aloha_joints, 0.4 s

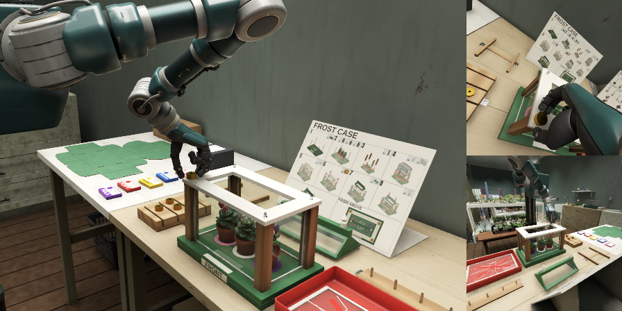R joints 106 22 -132 136 -137 80 -43, 395 -43 214, 0 0 -100, 98 -19 0, 32, tips 15 24 124, 24 70 125, 6 70 125, -10 40 66, -21 39 59. Torso joints 862. Base. Camera -140 -849 565, 61 73 -30, 77 -64 1
[1.853, 0.384, -2.308, 2.378, -2.389, 1.393, -0.746, 0.33, 0.015, 0.024, 0.124, 0.024, 0.070, 0.125, 0.006, 0.070, 0.125, -0.010, 0.040, 0.066, -0.021, 0.039, 0.059, 0.862, 0.000, 0.000, 0.000]

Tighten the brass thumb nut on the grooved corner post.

[1.771, 0.587, -2.265, 2.414, -2.604, 1.267, -1.139, 0.24, 0.015, 0.028, 0.124, 0.024, 0.067, 0.125, 0.006, 0.064, 0.125, -0.009, 0.040, 0.066, -0.021, 0.039, 0.059, 0.862, 0.000, 0.000, 0.000]
